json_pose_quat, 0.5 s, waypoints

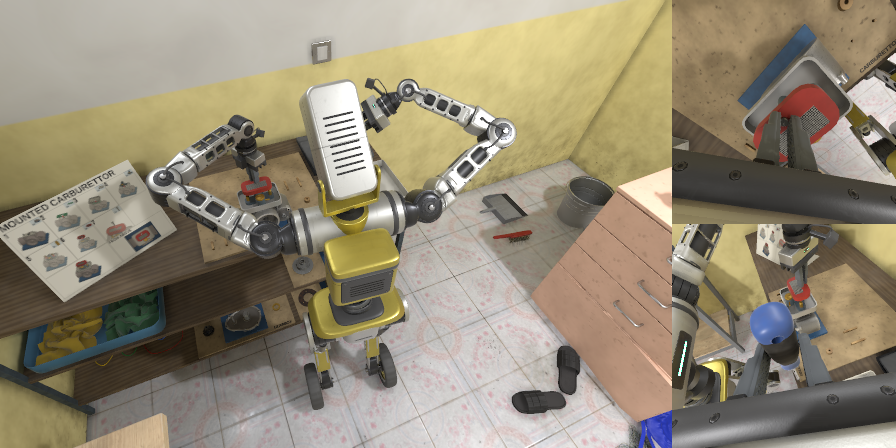R 324 -85 402, 5 83 -56, 100 -6 -1, 32. L 411 229 218, 0 0 -100, -80 -61 0, 9. Base. Camera -554 189 1057, 63 -16 -76, -27 -96 -1
{"right": {"position": [0.324, -0.085, 0.402], "rotation": [0.324, -0.646, -0.602, -0.339], "gripper": 0.032}, "left": {"position": [0.411, 0.229, 0.218], "rotation": [0.000, 0.896, -0.444, -0.002], "gripper": 0.009}, "base": [0.000, 0.000, 0.000]}

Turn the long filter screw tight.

{"right": {"position": [0.324, -0.085, 0.403], "gripper": 0.023}, "left": {"position": [0.410, 0.229, 0.219], "rotation": [-0.001, 0.494, -0.870, -0.002], "gripper": 0.000}}
